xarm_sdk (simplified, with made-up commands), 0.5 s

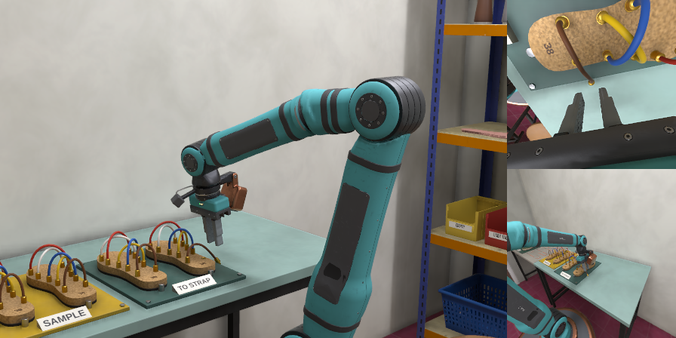R 419 25 73, -1 -16 -99, 100 6 -2, 24. Camera -980 1003 627, 77 -61 -21, -62 -79 1
arm.set_servo_cartesian([419.0, 25.4, 72.5, -179.1, 9.3, 93.5])
arm.set_gripper_position(183)

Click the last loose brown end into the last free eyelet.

arm.set_servo_cartesian([419.6, 23.3, 61.5, -179.5, 9.5, 88.9])
